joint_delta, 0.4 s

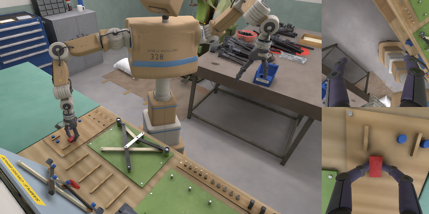R joints 57 83 -106 89 -36 -9 -128, 228 -599 16, 9 -10 -99, -74 -68 0, 25, tips 0 -20 146, 0 21 146. L joints 142 14 -146 70 -75 59 -142, 446 308 445, 0 0 -100, 0 -100 0, 126, tips 0 75 146, 0 -74 147. Torso joints 607. Base. Camera 1147 -311 900, -76 20 -61, 24 97 3

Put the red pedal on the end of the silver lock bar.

R514518511528475491496484t500521490i500469486 L500501500501500500500500 B500500500
